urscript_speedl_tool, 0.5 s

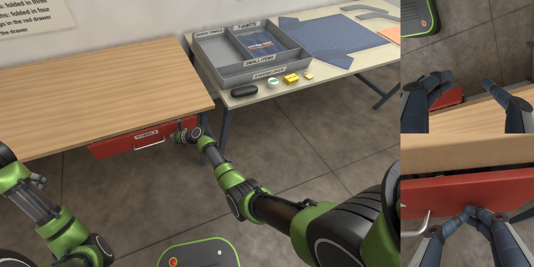R -119 843 595, -26 68 68, 93 0 36, 0, tips 0 -4 144, 12 4 145, -12 4 146. L -561 613 224, -3 100 8, -100 -3 7, 53, tips 0 36 145, 12 -34 146, -12 -34 147. Base. Head -10 55. Camera 1552, 0 82 57, 100 0 0

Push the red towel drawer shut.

speedl(in_tool([0.005, 0.000, 0.005, 0.00, 0.00, 0.00]), a=5) # right
rq_move(255) # right
set_thumb([0.000, 0.000, 0.000]) # right
set_index([0.000, 0.000, 0.000]) # right
set_middle([0.000, 0.000, 0.000]) # right
speedl(in_tool([0.000, 0.000, 0.000, 0.00, 0.00, 0.00]), a=5) # left
rq_move(147) # left
set_thumb([0.000, 0.000, 0.000]) # left
set_index([0.000, 0.000, 0.000]) # left
set_middle([0.000, 0.000, 0.000]) # left
set_base([0.000, 0.000, 0.000])
set_head([0.00, 0.00])
